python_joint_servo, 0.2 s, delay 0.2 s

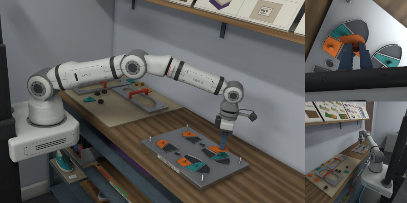R joints 51 64 40 0 77 1, 528 -577 90, 0 1 -100, -79 -62 0, 11. Torso joints 508. Base. Camera -442 -1271 763, 59 69 -41, 78 -62 9
arm.servo_j([0.892, 1.109, 0.694, 0.005, 1.344, 0.015])
arm.gripper.move(0.011)
torso.move(0.508)
base.move(0.000, 0.000, 0.000)

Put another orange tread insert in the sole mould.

arm.servo_j([0.905, 1.211, 0.546, 0.006, 1.390, -0.009])
arm.gripper.move(0.000)
